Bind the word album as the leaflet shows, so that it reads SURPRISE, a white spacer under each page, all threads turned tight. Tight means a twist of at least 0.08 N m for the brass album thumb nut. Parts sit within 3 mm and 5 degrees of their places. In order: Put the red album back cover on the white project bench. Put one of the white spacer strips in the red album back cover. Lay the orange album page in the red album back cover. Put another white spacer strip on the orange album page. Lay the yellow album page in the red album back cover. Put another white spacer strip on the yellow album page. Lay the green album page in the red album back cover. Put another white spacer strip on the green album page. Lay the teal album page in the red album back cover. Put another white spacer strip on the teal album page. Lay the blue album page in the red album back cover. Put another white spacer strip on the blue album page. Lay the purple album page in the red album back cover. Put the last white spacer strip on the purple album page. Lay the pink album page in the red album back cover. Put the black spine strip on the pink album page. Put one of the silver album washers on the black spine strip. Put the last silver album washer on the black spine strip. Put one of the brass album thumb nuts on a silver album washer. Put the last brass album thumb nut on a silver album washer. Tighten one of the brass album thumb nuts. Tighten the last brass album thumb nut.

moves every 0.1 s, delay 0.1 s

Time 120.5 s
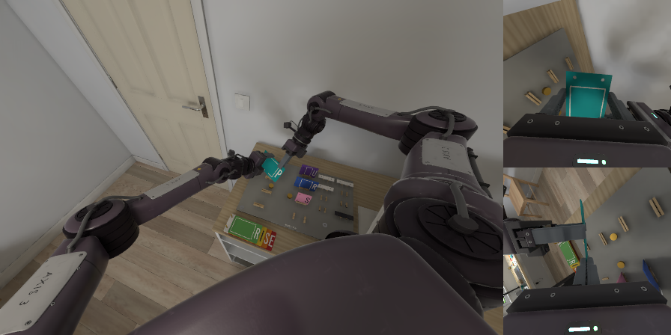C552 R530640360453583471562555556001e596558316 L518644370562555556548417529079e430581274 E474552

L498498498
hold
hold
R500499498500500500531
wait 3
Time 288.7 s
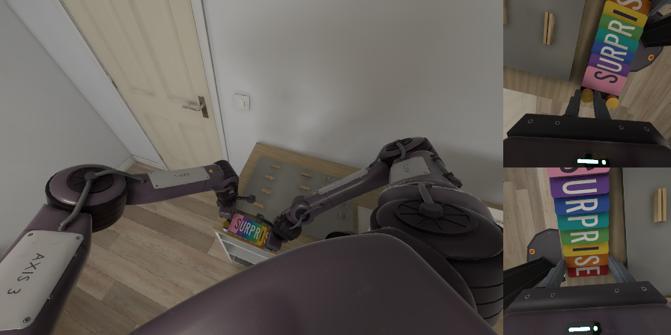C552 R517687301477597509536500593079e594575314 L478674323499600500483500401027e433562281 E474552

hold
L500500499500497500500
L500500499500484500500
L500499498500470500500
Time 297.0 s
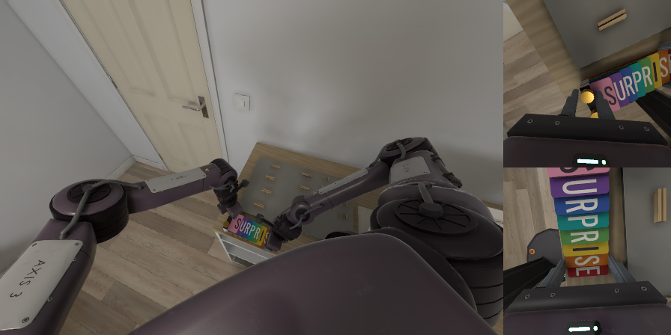C552 R517687301477597509536500593079e594575314 L479675323500600500572500431032e430570279 E474552

L499499498500451500500
L500499498500450500500
L500500498500450500500
L500500499501451500500
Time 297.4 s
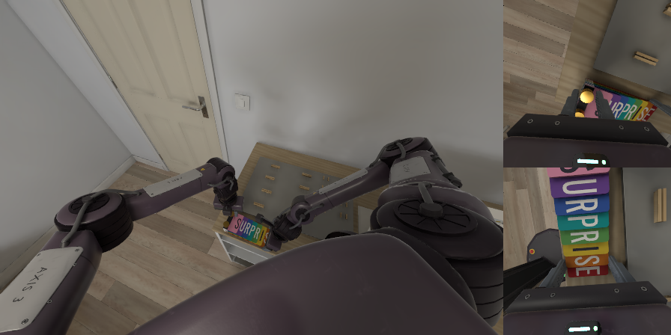C552 R517687301477597509536500593079e594575314 L478675323500600499600500499032e429576276 E474552

L499499499501451500500
L499499498500450500500
L500500498500450500500
L500500498500451500500
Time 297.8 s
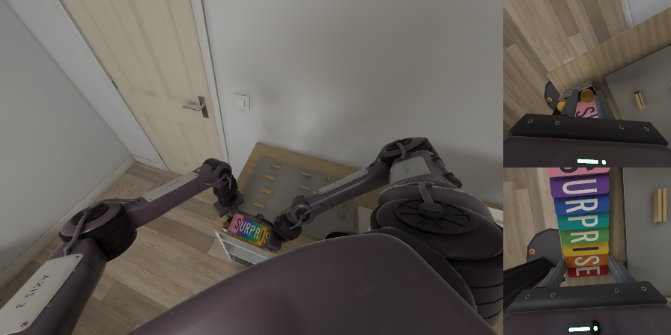C552 R517687301477597509536500593079e594575314 L478675323500600500573500569032e428582274 E474552

L500499499500451500500
L499499499500450500500e504505499
L500499498500450500500
L500499499500450500500e502500500
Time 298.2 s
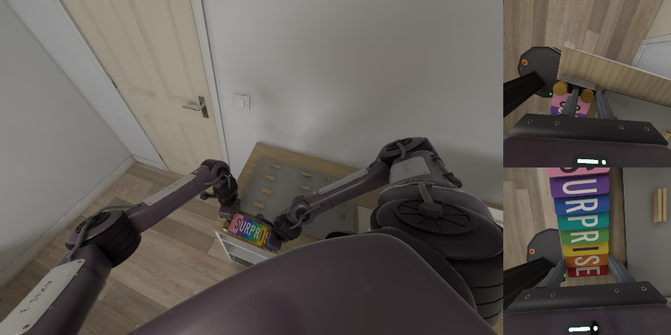C552 R517687301477597509536500593079e594575314 L478675323500600500505500600032e429587271 E474552

L499500498500451500500
L499499499500451500500e502499501
L499500498500450500500e502499501
L500498499500450500500e502499501
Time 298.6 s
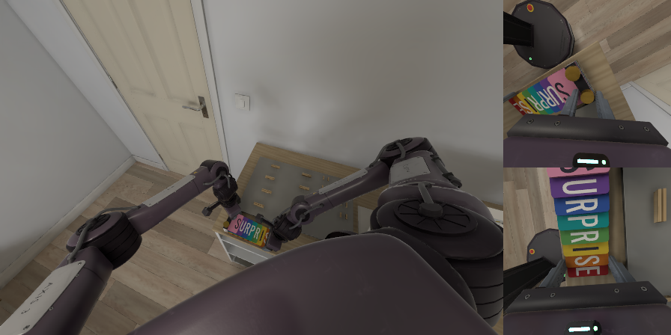C552 R517687301477597509536500593079e594575314 L478675323500600500435500576032e429588271 E474552

L500499498500451500500e502501500
L500499499500457500500
L500499498500465500500e502499501
L499499498500480500500
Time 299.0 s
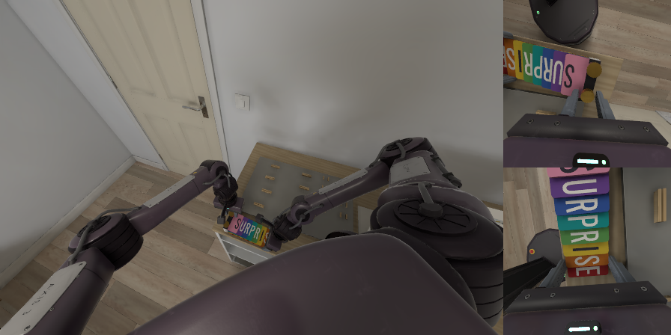C552 R517687301477597509536500593079e594575314 L479675323500600500402500517032e429589270 E474552

L499499499500493500500
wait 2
L499499498
L499498498
hold
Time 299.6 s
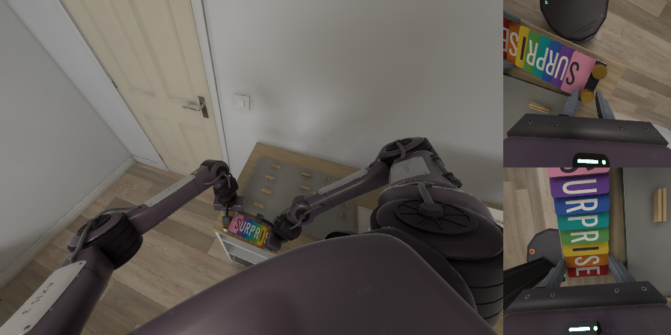C552 R517687301477597509536500593079e594575314 L478675323500600500400500505032e429588271 E474552

L499499499
hold
hold
L500499498500500500487
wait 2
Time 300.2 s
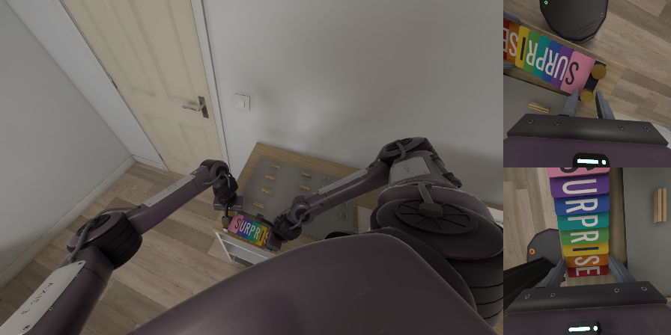C552 R517687301477597509536500593079e594575314 L478675323500600500400500506032e429588271 E474552

hold
L499499499501503500500
L499499499501515500500
L499499499500529500496
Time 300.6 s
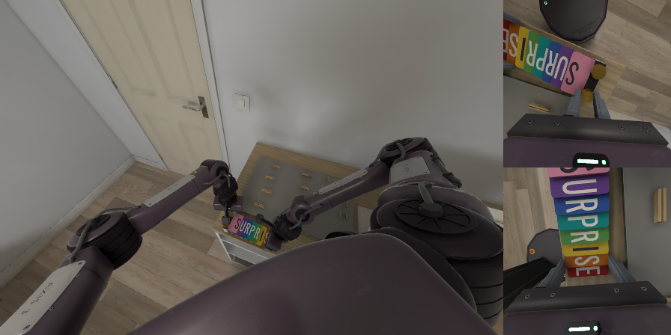C552 R517687301477597509536500593079e594575314 L478675323500600500400500507022e429588271 E474552

L499499499500540500500
L499499499500546500500e500486508
L499499499500549500500
L500499499500550500500
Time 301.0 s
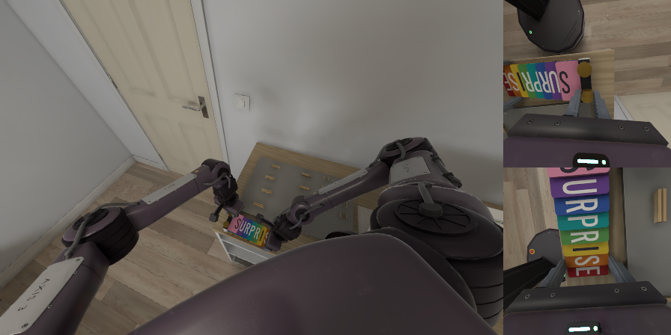C552 R517687301477597509536500593079e594575314 L478675323500600500420500560022e428584273 E474551

L500499499500550500500
L500499499501550500500
L500499498501550500500
L499499498500549500500
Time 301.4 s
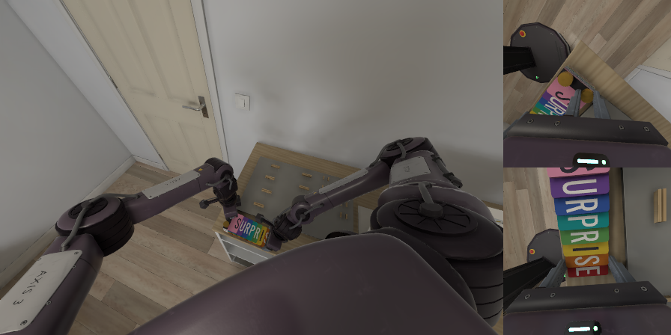C552 R517687301477597509536500593079e594575314 L478674323500600500483500599022e428578275 E474552

L500499499500549500500e506484507
L500499499500550500500
L500499499500550500500
L499499498500549500500
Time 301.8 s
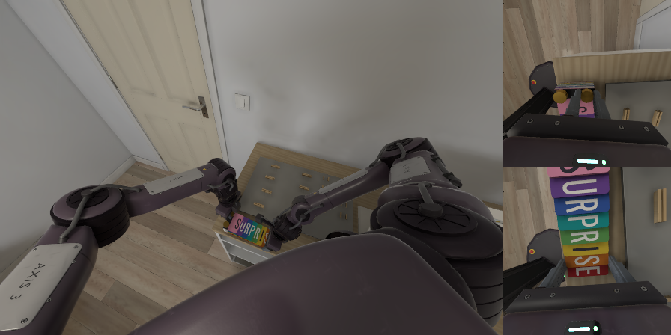C552 R517687301477597509536500593079e594575314 L478675323500600500556500583022e430572278 E474552

L499499498500549500500
L499499498500550500500
L499499499500550500500e509483505
L499499499500550500500e508489504
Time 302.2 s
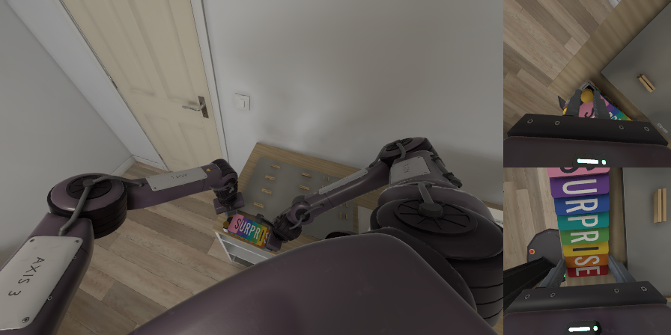C552 R517687301477597509536500593079e594575314 L478675323500600499598500522022e432566280 E474552

L499499499500549500500e504497501
L499499499500549500500e501499499
L499500499500550500500e503500500
L499500499500550500500e502502500
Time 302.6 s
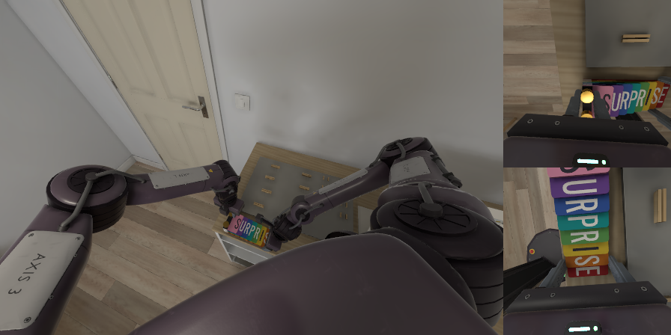C552 R517687301477597509536500593079e594575314 L478675323500600500586500449022e433563281 E474551

L499500499500550500500e500504499
L499500499500548500500e502502500
L499500499500543500500e501499499
L499499499500536500500
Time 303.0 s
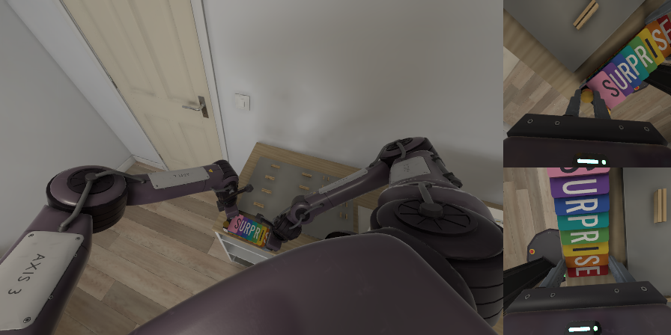C552 R517687301477597509536500593079e594575314 L478675323500600500528500404022e433563281 E474552

L499499499500521500500e503500501
L500499499500508500500
L500499498500502500494
hold
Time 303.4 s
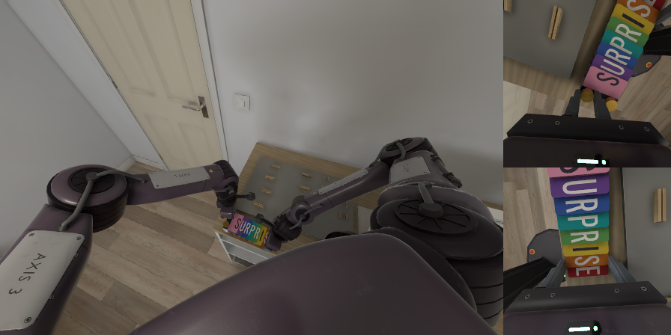C552 R517687301477597509536500593079e594575314 L478675323500600500494500400024e433563281 E474552

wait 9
L500499498500500500510
L500499498500500500509
hold
hold
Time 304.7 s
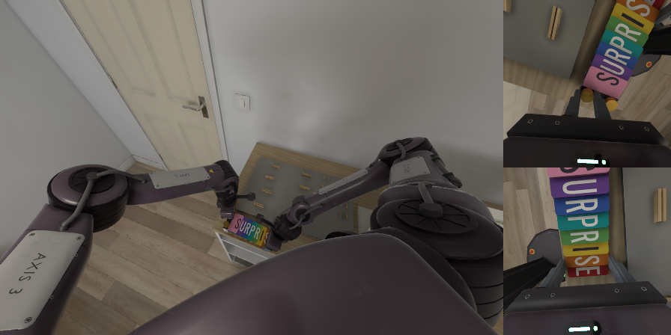C552 R517687301477597509536500593079e594575314 L478675323499600500494500400029e434563281 E474552

L499500499501492500500
L499500499501478500500
L499499498500465500500
L499499498500456500500
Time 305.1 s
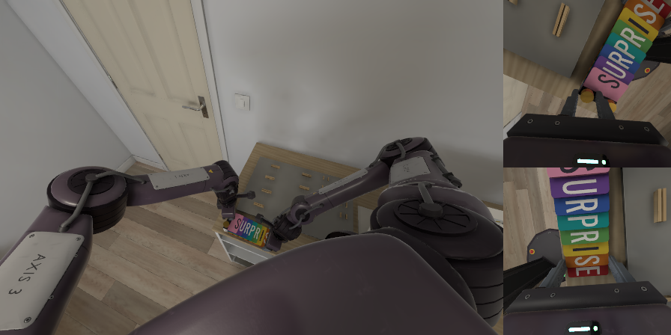C552 R517687301477597509536500593079e594575314 L478675323500600500509500400032e433564281 E474552

L499499499500452500500
L499500498500451500500
L500500498500451500500
L499499498500451500500
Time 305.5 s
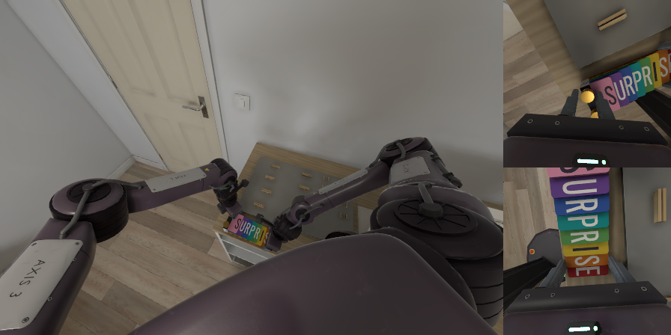C552 R517687301477597509536500593079e594575314 L478675323500600500572500430032e430571279 E474552

L499499499501450500500
L500499499501450500500
L500500498500451500500
L500500498500451500500
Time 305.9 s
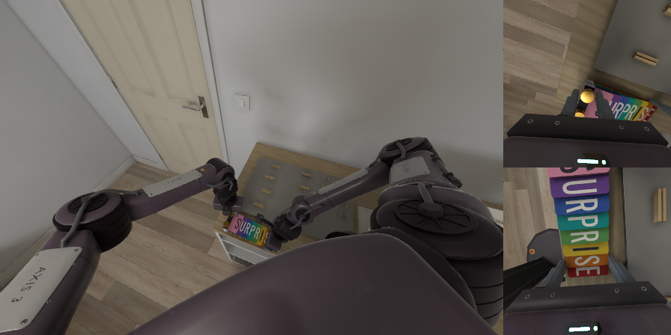C552 R517687301477597509536500593079e594575314 L478675323500600500600500499032e428577276 E474552

L500499498500451500500
L499499499500451500500
L499500499500450500500
L499500498500450500500
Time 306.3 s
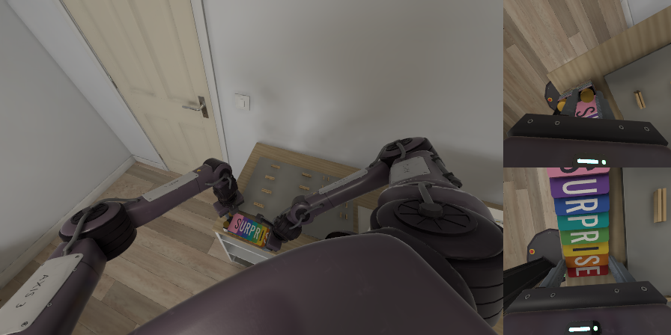C552 R517687301477597509536500593079e594575314 L478675323500600500573500568032e428583273 E474552

L500499498500451500500
L500499498500451500500e503506498
L500499499500451500500e503501500
L499499499500451500500e502498502
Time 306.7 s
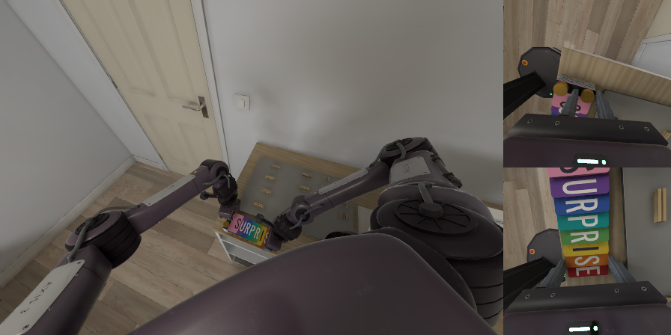C552 R517687301477597509536500593079e594575314 L478675323501600500506500600032e429587271 E474552

L500499498500450500500
L500499498500450500500e502500501
L499500498500451500500
L499499499500451500500e503499502
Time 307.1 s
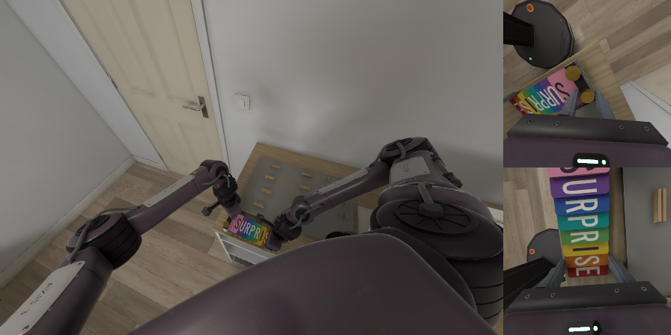C552 R517687301477597509536500593079e594575314 L478675322501600500436500577032e428588271 E474552

L500499498500453500500
L500498499500460500500e503498502
L499500498500472500500
L499499499500487500500e501496503
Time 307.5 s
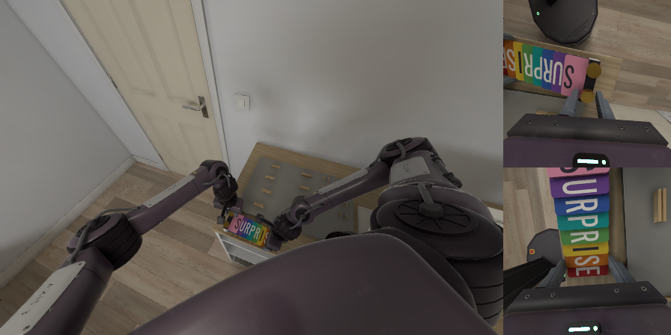C552 R517687301477597509536500593079e594575314 L478675323500600500402500518032e429588271 E474552

L500500498500497500500
hold
hold
L499498499
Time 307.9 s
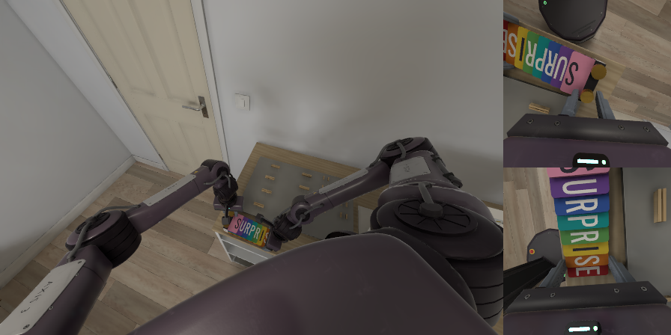C552 R517687301477597509536500593079e594575314 L478675323500600500400500507032e429587271 E474552

hold
L500498499
hold
hold
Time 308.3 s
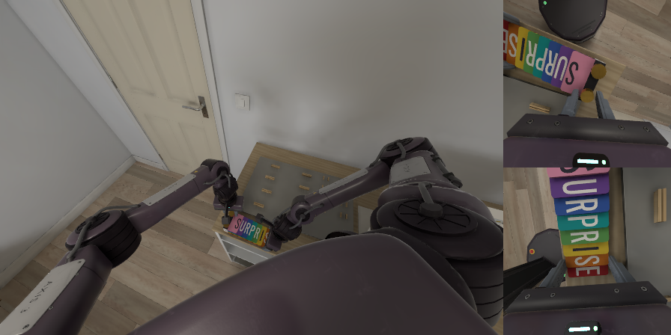C552 R517687301477597509536500593079e594575314 L479674323500600500400500507032e429587271 E474552

hold
L499499498500500500486
hold
hold
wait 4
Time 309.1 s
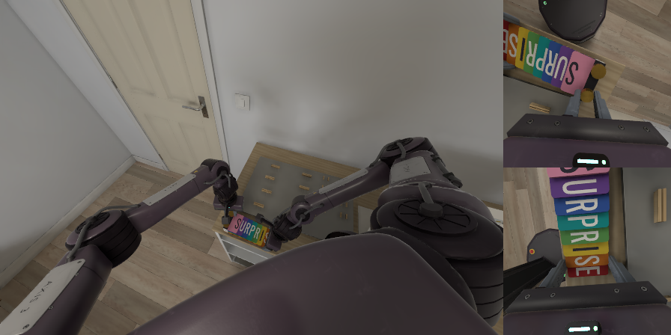C552 R517687301477597509536500593079e594575314 L478674323500600500400500507024e429587271 E474552

L500500499500500500494
L500500499500507500500
L500499499500520500500
L500499498500532500500
L499500499500540500500
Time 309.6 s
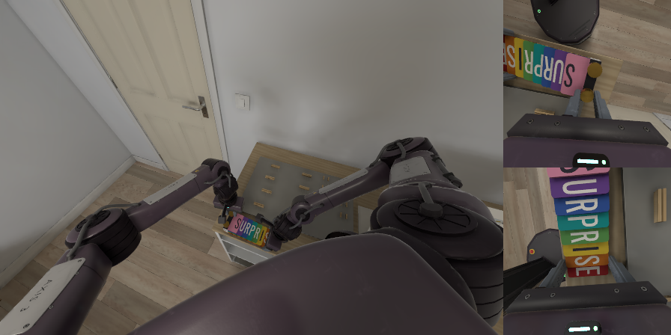C552 R517687301477597509536500593079e594575314 L478674323500600500404500527024e429586272 E474552

L499499499500543500500
L499499498500544500500
L499499498500545500500
L499499499501545500500e502486507
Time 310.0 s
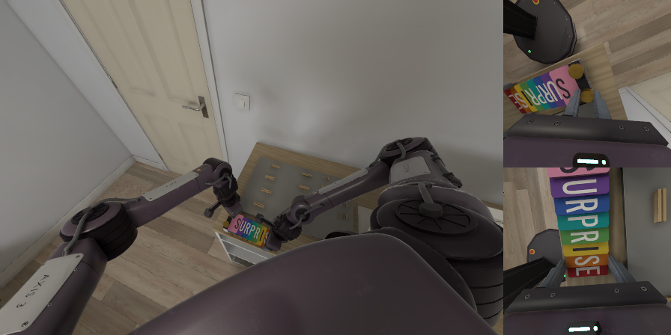C552 R517687301477597509536500593079e594575314 L478674323500600500440500580024e428582274 E474552

L500499499501542500500
L500499499500536500500
L500499499500525500500
L499499498500512500500
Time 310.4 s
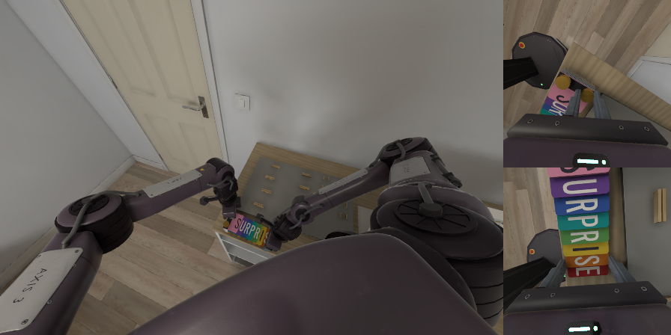C552 R517687301477597509536500593079e594575314 L479675323500600500494500600023e429577276 E474552

hold
hold
hold
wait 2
L499499498500509500500
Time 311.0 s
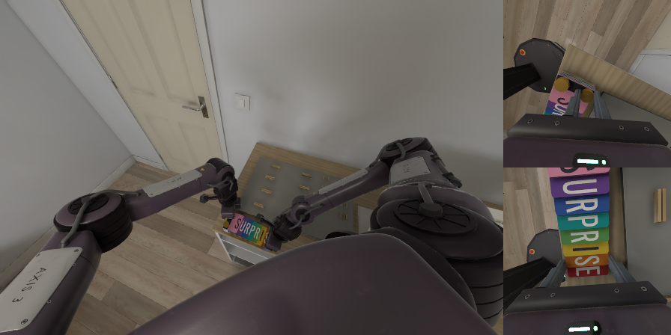C552 R517687301477597509536499593079e594575314 L478675323500600500500500600023e429577276 E474552

L499499499500516500500
L500499499500512500500
L500499499501505500500
hold
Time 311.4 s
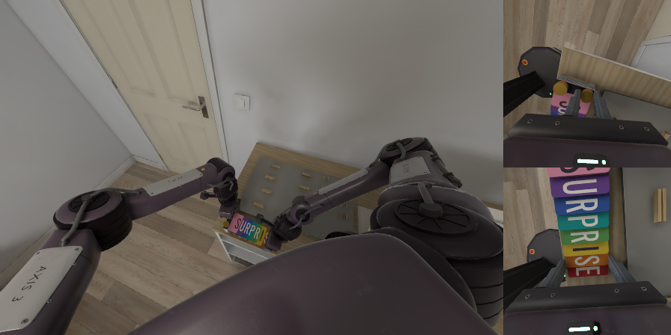C552 R517687301477597509536500593079e594575314 L478675323500600500515500599024e429576277 E474552

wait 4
R500499499500499500521 L500499498500500500516
hold
hold
R499499498500500500500
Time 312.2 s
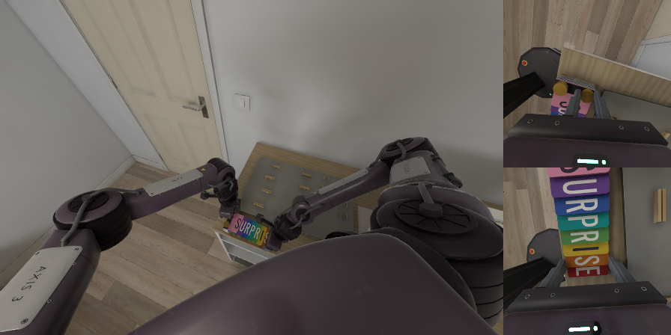C552 R517687301477597509536500593079e594575314 L478675323500600500515500599024e429576277 E474552

hold
hold
R501494499 L499492499
R504484499 L498479499
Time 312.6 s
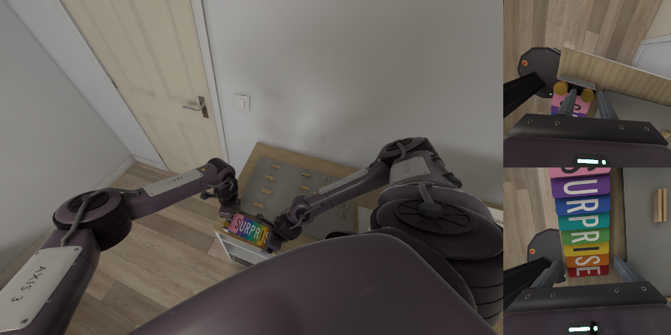C552 R517687301477597509536500593100e594575314 L478675323500600500515500599040e429576277 E474552

R507474505 L492466499
R509466517 L481457498e478471501
R509465528 L476458497e478463501
R509469535 L479468497e483467499
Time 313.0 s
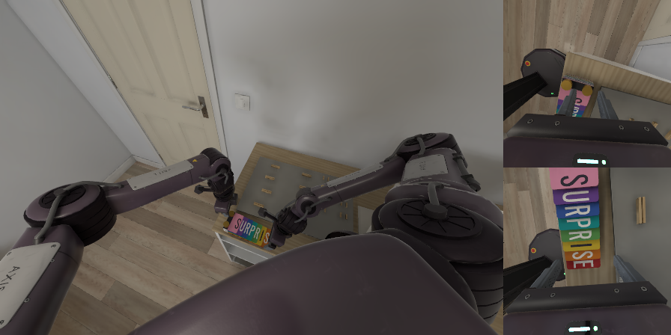C552 R520676304477597509536500593100e600568311 L474661323500600500515500599040e422567277 E474552

R508475533 L487481498e491479499
R506482525 L494493499e498491500
R504489514 L499498499
hold
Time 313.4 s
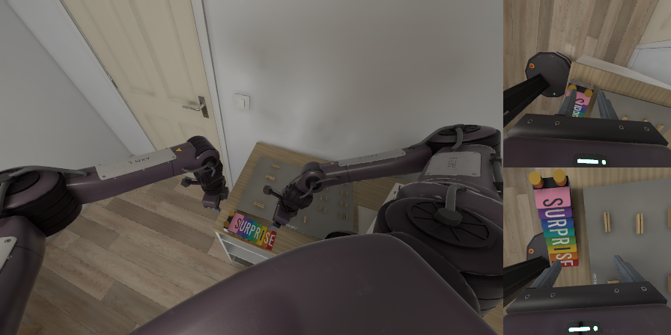C552 R524665318477597509536500593100e605560308 L469652322500600500515500599040e417558276 E474552

hold
hold
hold
hold
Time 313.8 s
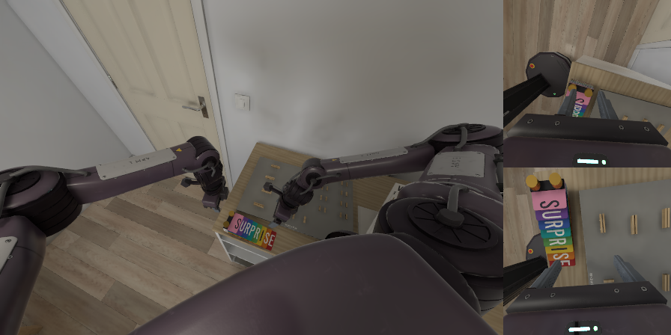C552 R524664319477597509536500593100e605560307 L468652322500600500515500599040e417558276 E474552

hold
hold
hold
hold
